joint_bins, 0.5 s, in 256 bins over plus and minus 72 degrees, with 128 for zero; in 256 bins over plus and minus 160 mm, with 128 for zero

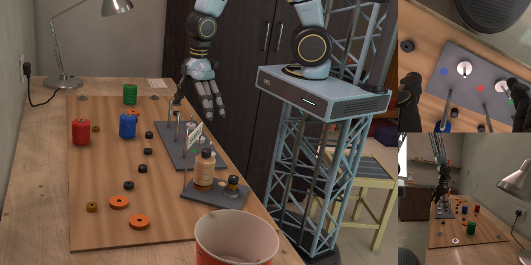R joints 41 20 21 143 -20 19 -102, 419 -142 104, 0 1 -100, -17 99 1, 151, tips 0 -88 178, 30 114 166, 0 86 180, -30 114 166. Torso joints 527. Camera 1171 1009 623, -52 -75 -41, -85 52 11

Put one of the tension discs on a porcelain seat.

131 127 130 128 130 130 126 247 128 134 128 128 134 123 128 122 128 128 134 123 128
